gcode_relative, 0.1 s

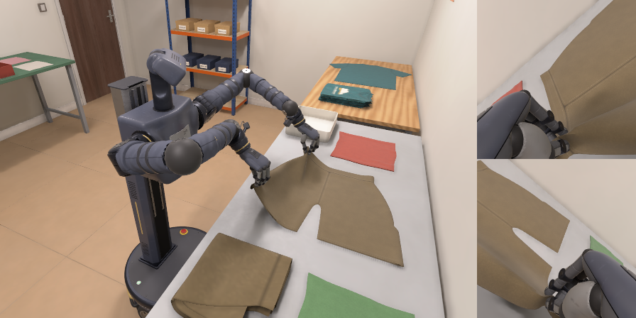R 448 16 156, 6 0 -100, 100 4 6, 0, tips 14 38 125, 23 51 126, 3 51 124, -12 47 122, -28 49 110. L 533 413 92, 7 0 -100, -100 -4 -7, 1, tips 16 -35 125, 22 -51 126, 3 -50 125, -13 -48 122, -28 -49 109. Base. Camera 763 -818 819, -37 76 -54, 89 45 2

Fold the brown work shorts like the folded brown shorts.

T1 G91 G1 X12.5 Y1.3 Z12.6 A0.1 B-0.7 C-0.1 S0.0
T2 G91 G1 X6.8 Y0.5 Z6.7 A0.0 B0.0 C0.0 S0.0
